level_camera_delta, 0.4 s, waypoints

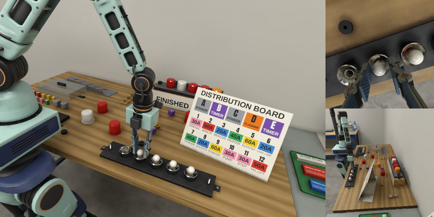R -44 500 556, -1 100 0, 90 1 -43, 33. Base. Camera 558, 4 49 87, 100 -8 0

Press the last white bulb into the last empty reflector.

R499475507 B500500500
